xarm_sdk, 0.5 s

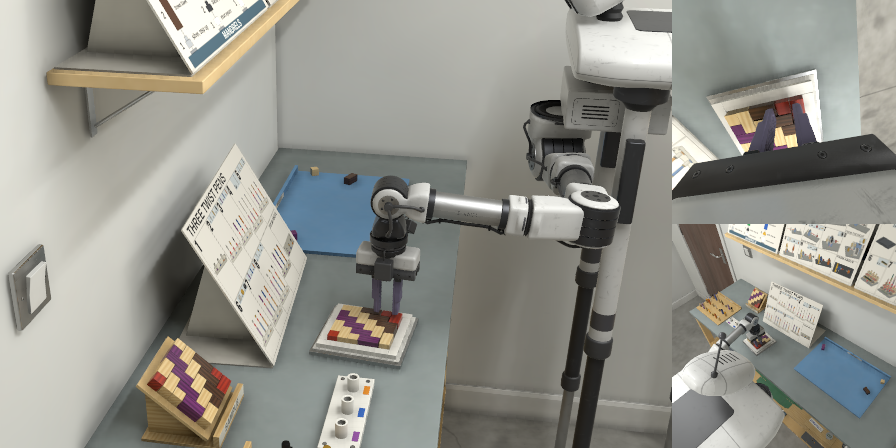R 553 411 911, 0 0 -100, -99 11 0, 25. Base. Camera 394 1886 1780, 16 -89 -43, -98 -18 1
arm.set_servo_cartesian([552.7, 411.3, 911.0, 179.8, -0.2, -96.1])
arm.set_gripper_position(193)
base.move(0.0, 0.0, 0.0)

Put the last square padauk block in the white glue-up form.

arm.set_servo_cartesian([512.9, 411.2, 1005.9, 179.3, -0.2, -95.6])
arm.set_gripper_position(608)
